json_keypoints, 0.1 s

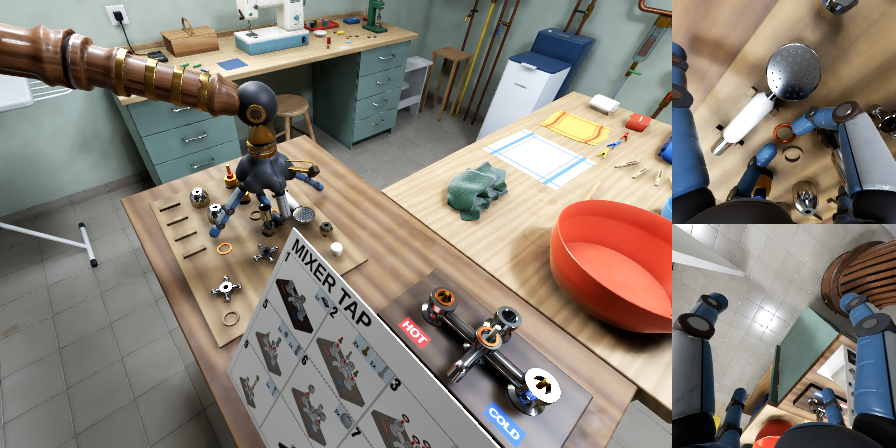R 558 -415 323, 0 0 -100, 0 100 0, 195, tips 0 -110 179, 109 0 179, 0 109 179, -109 0 179. L 552 625 12, 0 0 -100, 21 -98 0, 37, tips 0 28 163, 146 0 157, 0 -29 163, -146 0 158. Base. Camera 439 43 569, 32 62 -71, 91 -41 4
{"right": {"points": [557.9, -414.9, 442.9, 557.6, -522.9, 323.1, 557.6, -307.5, 322.7], "thumb": [0.0, -109.6, 178.9], "index": [109.4, 0.0, 179.0], "middle": [0.0, 109.4, 179.0], "ring": [-109.4, 0.0, 179.0]}, "left": {"points": [551.7, 625.5, 132.2, 558.2, 597.4, 12.3, 546.1, 653.2, 12.2], "thumb": [0.0, 28.0, 162.9], "index": [145.5, -0.1, 157.5], "middle": [0.1, -28.7, 163.3], "ring": [-145.8, 0.0, 157.6]}, "base": [0.0, 0.0, 0.000]}

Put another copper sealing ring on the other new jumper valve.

{"right": {"points": [557.6, -415.2, 443.0, 557.3, -523.0, 323.1, 557.3, -307.6, 322.9]}, "left": {"points": [551.7, 625.8, 126.9, 558.3, 597.7, 7.0, 546.2, 653.7, 6.8], "thumb": [0.0, 27.9, 162.9], "index": [145.7, -0.1, 157.3], "middle": [0.1, -28.6, 163.3], "ring": [-145.3, 0.0, 158.0]}}
